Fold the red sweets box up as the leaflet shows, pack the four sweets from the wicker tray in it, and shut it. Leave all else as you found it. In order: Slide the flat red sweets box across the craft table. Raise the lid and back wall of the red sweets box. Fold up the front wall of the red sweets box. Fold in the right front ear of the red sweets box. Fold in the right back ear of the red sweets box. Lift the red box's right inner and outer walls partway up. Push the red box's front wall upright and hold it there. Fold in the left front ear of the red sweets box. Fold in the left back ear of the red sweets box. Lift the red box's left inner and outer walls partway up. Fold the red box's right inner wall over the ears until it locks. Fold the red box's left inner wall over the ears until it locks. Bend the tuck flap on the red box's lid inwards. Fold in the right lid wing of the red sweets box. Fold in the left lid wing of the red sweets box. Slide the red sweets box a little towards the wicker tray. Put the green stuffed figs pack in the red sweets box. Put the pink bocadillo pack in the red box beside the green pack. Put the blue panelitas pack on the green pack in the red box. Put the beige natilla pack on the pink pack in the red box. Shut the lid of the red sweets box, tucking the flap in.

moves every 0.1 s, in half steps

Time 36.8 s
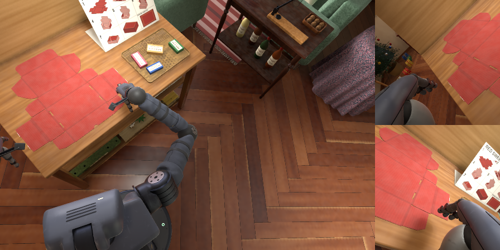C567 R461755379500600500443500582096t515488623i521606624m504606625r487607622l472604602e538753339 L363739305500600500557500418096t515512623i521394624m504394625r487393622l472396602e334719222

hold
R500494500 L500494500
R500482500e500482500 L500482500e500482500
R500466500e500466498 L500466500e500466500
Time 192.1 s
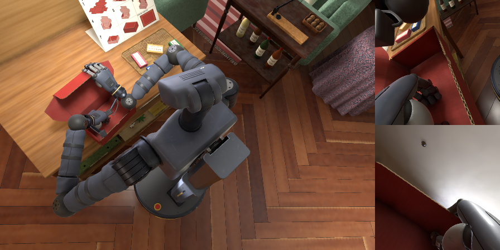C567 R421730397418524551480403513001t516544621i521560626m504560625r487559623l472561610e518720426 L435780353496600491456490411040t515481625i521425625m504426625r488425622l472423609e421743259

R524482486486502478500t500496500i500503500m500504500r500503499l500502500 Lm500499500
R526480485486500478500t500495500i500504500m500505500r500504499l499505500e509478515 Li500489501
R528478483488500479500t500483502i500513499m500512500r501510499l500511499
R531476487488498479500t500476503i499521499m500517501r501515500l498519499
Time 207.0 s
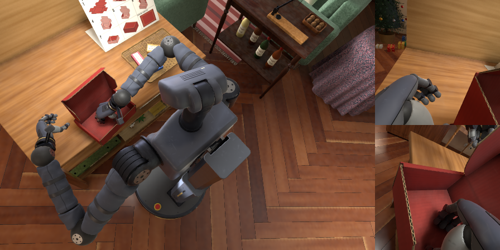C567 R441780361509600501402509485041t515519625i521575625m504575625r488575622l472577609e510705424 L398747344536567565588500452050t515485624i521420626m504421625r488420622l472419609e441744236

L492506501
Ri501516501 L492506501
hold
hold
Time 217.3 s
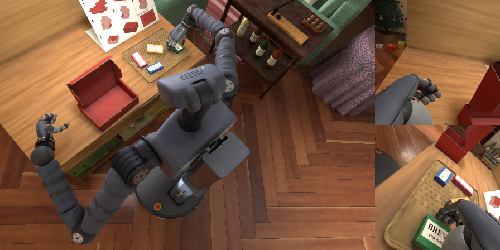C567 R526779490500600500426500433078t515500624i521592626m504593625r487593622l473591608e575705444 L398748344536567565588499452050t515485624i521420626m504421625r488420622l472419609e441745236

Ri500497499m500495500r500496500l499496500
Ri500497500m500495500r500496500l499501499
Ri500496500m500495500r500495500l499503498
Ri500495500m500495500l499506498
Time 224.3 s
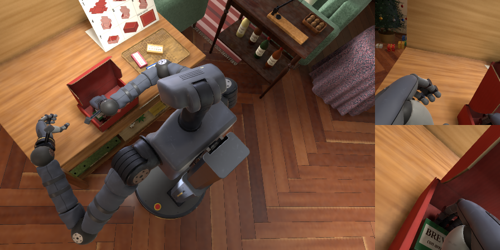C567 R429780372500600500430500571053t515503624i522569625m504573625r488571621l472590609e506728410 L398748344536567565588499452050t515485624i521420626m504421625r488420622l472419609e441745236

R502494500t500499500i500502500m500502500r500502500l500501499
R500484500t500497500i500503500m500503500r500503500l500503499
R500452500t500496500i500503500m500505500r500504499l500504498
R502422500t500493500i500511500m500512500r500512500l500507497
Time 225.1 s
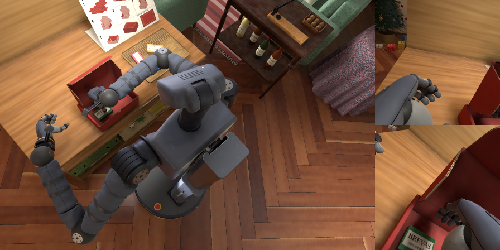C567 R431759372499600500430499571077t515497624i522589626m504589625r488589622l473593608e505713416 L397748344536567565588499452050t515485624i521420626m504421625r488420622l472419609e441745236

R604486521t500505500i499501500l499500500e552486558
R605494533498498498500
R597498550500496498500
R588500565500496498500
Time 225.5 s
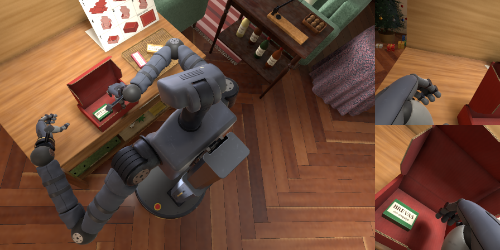C567 R455755379499600500429499570072t515503624i521590626m504590625r488591621l473590609e519712429 L397748344536567565588499452050t515485624i521420626m504421625r488420622l472419609e441745236

R583502575498494498500e608492563
R583502577498492498500e619484558
R583500577500486498500e635484552
R581500577500478498500e651490537
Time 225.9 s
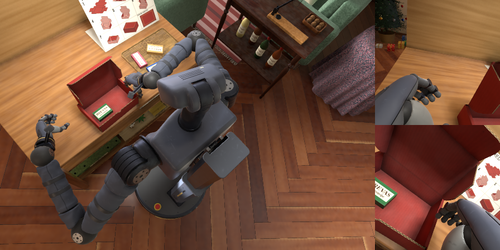C567 R471756393500600500426500567072t515503624i521590626m504590625r488591621l473590609e545709441 L397748344536567565588499452050t515485624i521420626m504421625r488420622l472419609e441745236

R579500576500470500500
R581500577500462500500
R580500579500456500500
R574500580500452500500
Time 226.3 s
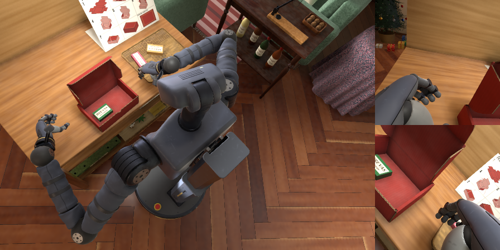C567 R490756412500600500409500543072t515503624i521590626m504590625r488591621l473590609e583705443 L398748344536567565588499452050t515485624i521420626m504421625r488420622l472419609e441745236

R554500582500448500500
R526500583500446500500
R488500581500444500500
R458500580500444500500
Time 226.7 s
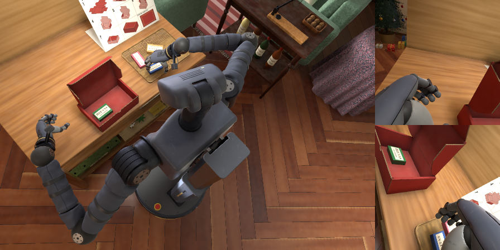C567 R496756429501600500400501504072t515503624i521590626m504590625r488591621l473590609e599700438 L398748344536567565588500452050t515485624i521420626m504421625r488420622l472419609e441745236

R438500576500442500500
R430498573500442500500
R428502571500442500500e395510526
R431510567500444502500
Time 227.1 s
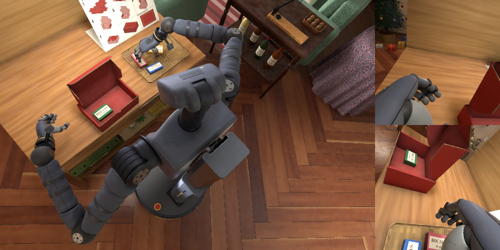C567 R482756446501600499407501463072t515503624i521590626m504590625r488591621l473590609e581702444 L398748344536567565588499452050t515485624i521420626m504421625r488420622l472419609e441745236

R442538556502454502500
R458564542502466500500
R479550524502482500500
hold
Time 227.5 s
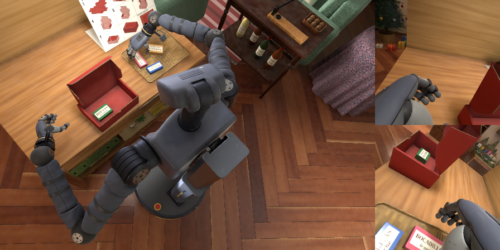C567 R473765455501600499420500440072t515503624i521590626m504590625r488591621l473590609e563708444 L397748344536567565588499452050t515485624i521420626m504421625r488420622l472419609e441745236

hold
hold
R500500500500500500500
hold
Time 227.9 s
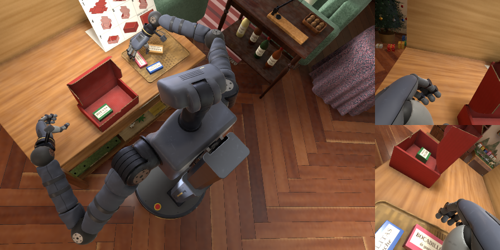C567 R473765455500600500420500440072t515503624i521590626m504590625r488591621l473590609e563708444 L398748344536567565588499452050t515485624i521420626m504421625r488420622l472419609e441745236

R500518502
R504550502
R504566502
R502560502
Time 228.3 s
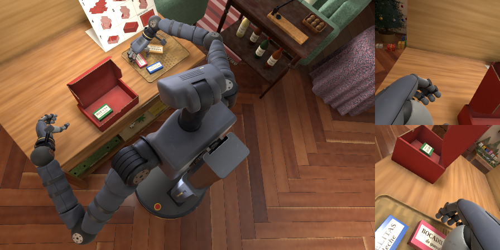C567 R473774455500600500420500440072t515503624i521590626m504590625r488591621l473590609e562712443 L398748344536567565588499452050t515485624i521420626m504421625r488420622l472419609e441745236

R500540502e494514495
R500518500e496500500
hold
hold
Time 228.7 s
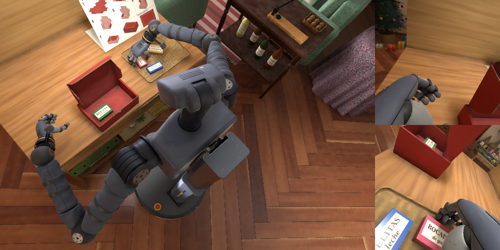C567 R473779456500600500420500440072t515503624i521590626m504590625r488591621l473590609e561714443 L398748344536567565588499452050t515485624i521420626m504421625r488420622l472419609e441745236

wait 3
R500498498i501501499
hold
hold
Ri500501500
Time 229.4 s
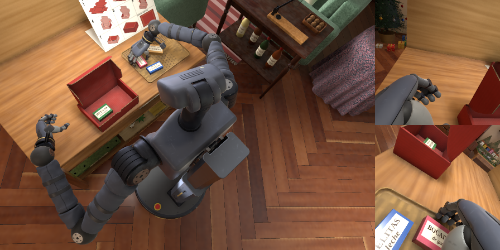C567 R473779455500600500420500440072t515503624i521590625m504590625r488591621l473590609e561714443 L398748344536567565588499452050t515485624i521420626m504421625r488420622l472419609e441745236

hold
Rt500505500i500493500m500496500r500495500l500496500
Rt500506500m500495500l500496500
Rt500506500i500493500m500495500r500495500l500497500
Rt500505500i500494500m500495500r500495500l499501499
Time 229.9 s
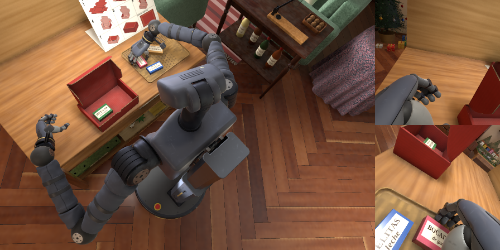C567 R473779455500600500420500440060t515509624i521583625m504585625r488586621l474583611e561714443 L397748344536567565588499452050t515485624i521420626m504421625r488420622l472419609e441745236

Rt500505500i500494500m500495500r500495500l499503498
Rt500505500m500495500r500495500l499503498
Rt500505500i500496500m500495500r500495500l499508498
Rt500504500i500496500m500495500r500495500
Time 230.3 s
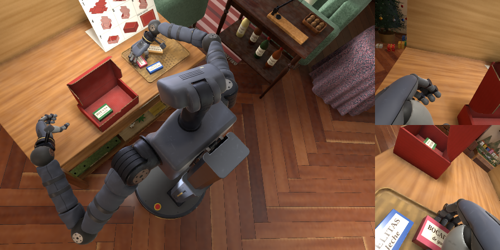C567 R473779455500600500420500440049t515514624i521577625m504579625r488579621l473586610e561714443 L397748344536567565588499452050t515485624i521420626m504421625r488420622l472419609e441745236

Rt500499500i500496500m500496500r500495500
Ri500501500m500496500r500495500
Rt500502500i499500500m500501500r500495500
Rt500508499i500499500m500501500
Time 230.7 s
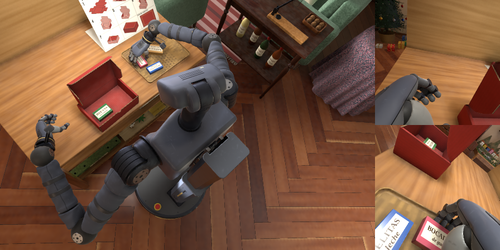C567 R473779455500600500420500440049t515512624i521576625m504576625r488574622l472590609e561714443 L397748344536567565588499452050t515485624i521420626m504421625r488420622l472419609e441745236

Rt500512499i500495500m500499500r500499500
Rt500513499i500495500r500498500
R500496500t500512499i500494500m500497500
R500478500t500512499i500493499m500497499r500497499
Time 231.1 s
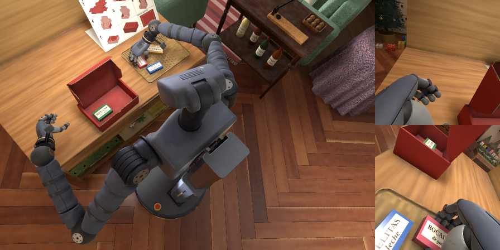C567 R473778455500600500420500440046t516515624i521576626m504576625r488575622l472590609e561714443 L397748344536567565588499452050t515485624i521420626m504421625r488420622l472419609e441745236

R500452500
R500420496500502500500
R501400488500508500500
R504410462500524500500
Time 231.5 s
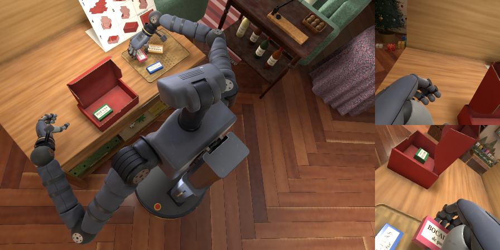C567 R473761454500600500417500444046t516515624i521575625m504576625r487575621l472590609e564707444 L397748344536567565588499452050t515485624i521420626m504421625r488420622l472419609e441745236

R507438434500542500500e560456504
R511468415500552500500
R509486408500556500500
R507496408498554500500
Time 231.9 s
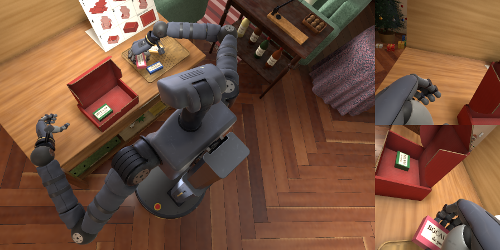C567 R475755436501600501402501479046t516515624i521575625m504576625r487575621l472590609e576700444 L398748344536567565588499452050t515485624i521420626m504421625r488420622l472419609e441745236

R507500412498552500500e514506497
R509500412498554500500e498520498
R509500410500556500500e480518502
R504498406500558500500
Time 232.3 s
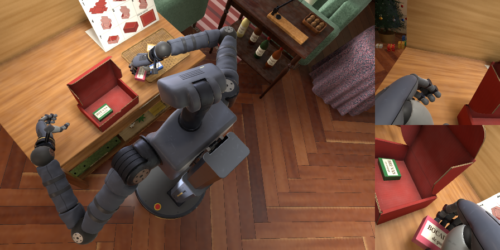C567 R477755416501600500402501518046t516515624i521575625m504576625r487575621l472590609e576702444 L398748344536567565588499452050t515485624i521420626m504421625r488420622l472419609e441745236

R498498403500558500500
R480496403500552502500
R462498404500546500500
R441502408500538498500e334512469
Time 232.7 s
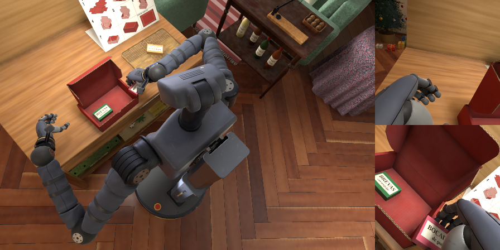C567 R472755395500600499415500553046t516515624i521575625m504576625r487575621l472590609e553708443 L398748344536567565588499452050t515485624i521420626m504421625r488420622l472419609e441745236

R426502414500528498500e340500454
R417502425500520500500e363502444
R416504437500518500500e384508438
R421512486500514500500
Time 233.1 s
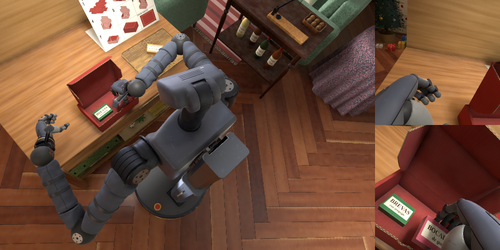C567 R454756381500600500424500565046t516515624i521575625m504576625r487575621l472590609e523709432 L397748344536567565588499452050t515485624i521420626m504421625r488420622l472419609e441745236

R429520541
R457516552500502500500
R485506529
hold
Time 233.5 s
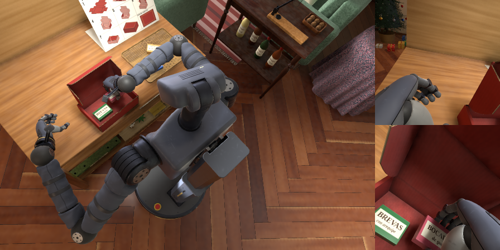C567 R446759389501600499426501567046t516515624i521575625m504576625r487575621l472590609e521710431 L397748344536567565588499452050t515485624i521420626m504421625r488420622l472419609e441745236

hold
Rt499513498i499494499m500498500r500498500
hold
hold
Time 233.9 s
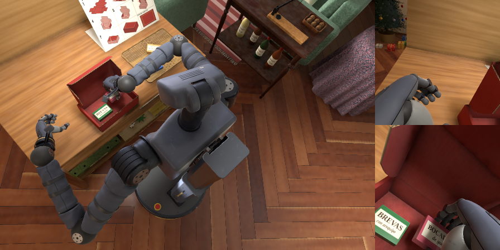C567 R446759389500600500425501567046t515515624i521576625m504576625r487575622l472590609e521710431 L397748344536567565588499452050t515485624i521420626m504421625r488420622l472419609e441745236

hold
hold
R498532498500496500500
R496564496500492500500e505530494
R498580496e505534492
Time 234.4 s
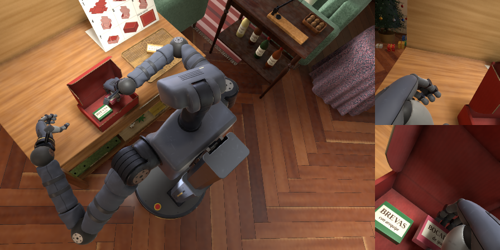C567 R446763388500600500424501565046t515515624i521576625m504576625r487575622l472590609e521713430 L397748344536567565588499452050t515485624i521420626m504421625r488420622l472419609e441745236

R500576498e503534490
R502560500
R502538500
R500518500
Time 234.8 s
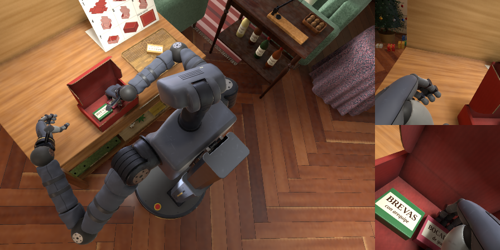C567 R445779388500600500423501564046t515515624i521576625m504576625r487575622l472590609e522719429 L397748344536567565588499452050t515485624i521420626m504421625r488420622l472419609e441745236

hold
hold
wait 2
R500498500t499509499i500495499
R500494500t500503500i500498500m500499500r500499500
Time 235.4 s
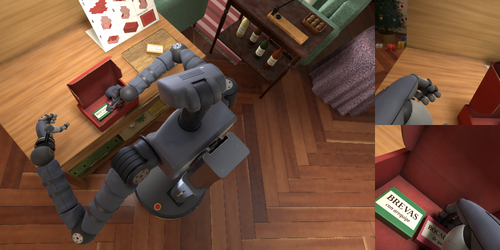C567 R445779388500600500423500564046t515515624i520576625m504576625r487575622l472590609e522720428 L397748344536567565588499452050t515485624i521420626m504421625r488420622l472419609e441745236

R500488500t500499500i500501500m500501500r500501500l500501500
R502480500t500498500i500502500m500502500r500502500l500502499
R502456500t500497500i500504500m500504500r500504500l500504499
R500428500t500496500i500504500m500505500r500505500l500505498e493460509
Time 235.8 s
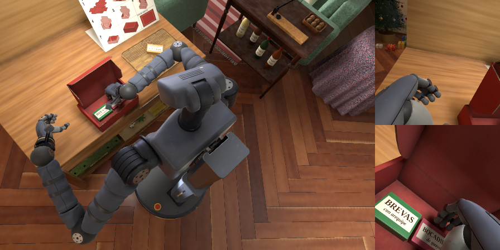C567 R446772388500600500423500564052t515512624i521579625m504579625r487578622l473592608e522718429 L397748344536567565588499452050t515485624i521420626m504421625r488420622l472419609e441745236

R500414498t500493500i500510500m500510500r500511500l500508497e491452509
R507418493m500508500l500504498e491458505
R525438468l500501500e488470499
R547460449l500497501
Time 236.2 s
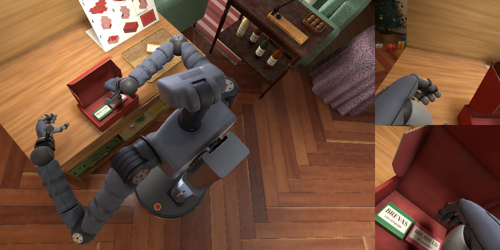C567 R449757383500600500423500564067t515506624i521588625m504588625r487588622l473595607e520709431 L397748344536567565588499452050t515485624i521420626m504421625r488420622l472419609e441745236

R565478470500502500500l500497501
R577490514500504500500l500495502
R581498550500506498500e576498544
R577502572500506498500e594490548
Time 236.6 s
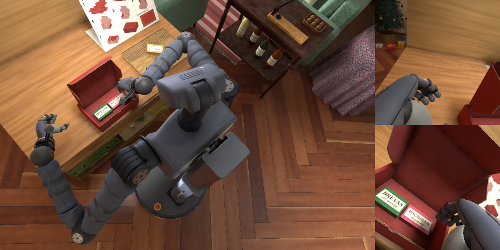C567 R463754385500600500425500566067t515506624i521588625m504588625r487588622l473591609e529709436 L397748344536567565588499452050t515485624i521420626m504421625r488420622l472419609e441745236

R568502579500506500500e606488545
R562500583500506500500e611488535
R555500588500508498500e612488527
R549500593500510498500e609486519
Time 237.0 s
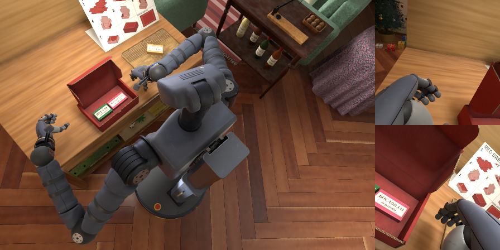C567 R478755406500600500429500570067t515506624i521588625m504588625r487588622l473590609e553706444 L397748344536567565588499452050t515485624i521420626m504421625r488420622l472419609e441745236

R541502595500510500500e601486510
R534502598500510500500e594486504
R532500600500510500500e585486497
R530500600500510500500
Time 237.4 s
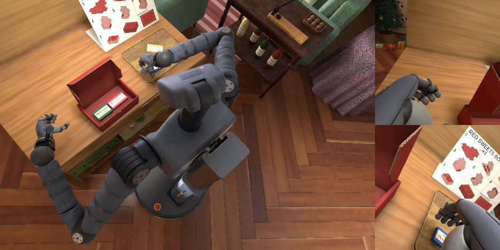C567 R486755427500600500434500575067t515506624i521588625m504588625r487588622l473590609e573703444 L397748344536567565588499452050t515485624i521420626m504421625r488420622l472419609e441745236

R530504600500510500500
R531514596500510500500
R524540577502508500500
R517564552502506500500
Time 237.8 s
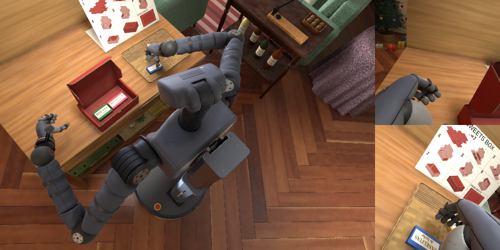C567 R492761445500600500439500579067t515506624i521588625m504588625r487588622l473590609e586703442 L398748344536567565588499452050t515485624i521420626m504421625r488420622l472419609e441745236

R509550527
hold
hold
hold
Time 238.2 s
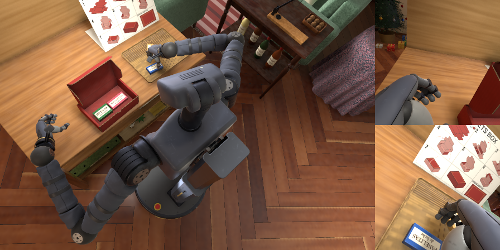C567 R492765447500600500440500580067t515506624i521588625m504588625r487588622l473590609e587705442 L398748344536567565588499452050t515485624i521420626m504421625r488420622l472419609e441745236

hold
hold
R498500498
hold
hold
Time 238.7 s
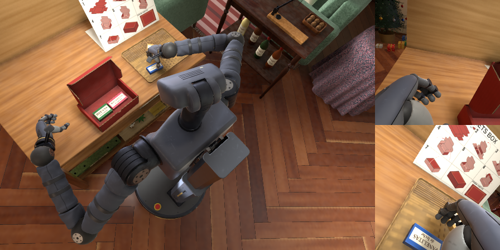C567 R492765447500600500440500580067t515506624i521588625m504588625r487588622l473590609e587705442 L398748344536567565588499452050t515485624i521420626m504421625r488420622l472419609e441745236

hold
R500534502500504500500e492506501
R500564502500506500500
R500566502
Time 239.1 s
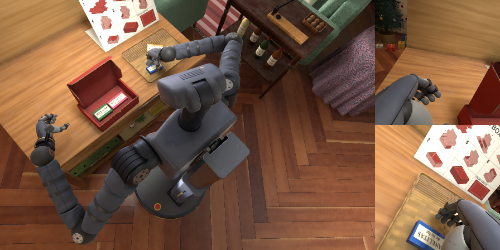C567 R492772447500600500442500581067t515506624i521588625m504588625r487588622l473590609e585707442 L398748344536567565588499452050t515485624i521420626m504421625r488420622l472419609e441745236

R498550500
R500528500
hold
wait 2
Rt500505500i500495500m500495500r500495500l500496500
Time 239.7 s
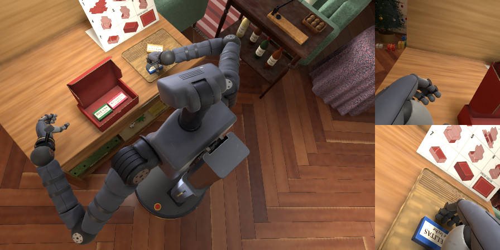C567 R492779448500600500442500581067t515506624i521588625m504588625r487588622l473590609e584710441 L397748344536567565588499452050t515485624i521420626m504421625r488420622l472419609e441745236

hold
Ri500495500m500495500l500496500
Rt500504500i500495500m500495500r500495500l500495500
Rt500504500i500495500m500495500r500495500l500495500
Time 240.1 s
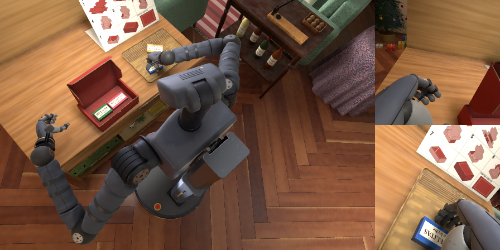C567 R492779448500600500442500581056t515511624i521582625m504582625r487583622l473584609e584710441 L397748344536567565588499452050t515485624i521420626m504421625r488420622l472419609e441745236

Rt500504500i500495500m500495500r500495500l500495500
Rt500504500i501495500m500495500r500495500l500495500
Rt500504500i501495500m500495500r500495500l500495500
Rt500504500i500495500m500495500r500495500l500495500
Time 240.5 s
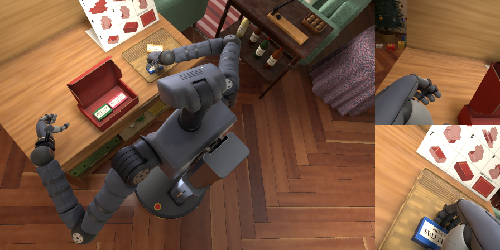C567 R492779448500600500442500581045t515515624i521575625m504575625r487576622l473577609e584710441 L398748344536567565588499452050t515485624i521420626m504421625r488420622l472419609e441745236

Rt500504500i500495500m500495500r500494500l500495500
Rt500499500i500495500m500499500r500494500l500495500
Rt500505500i500499500r500499500
Rt500510498i500498499m500499499r500499499
